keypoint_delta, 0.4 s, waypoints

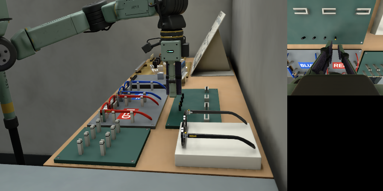R 70 246 815, -1 100 0, -21 0 -98, 16. Camera 1119, -2 30 95, 100 7 0

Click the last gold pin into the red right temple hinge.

R509509497502501499502501499
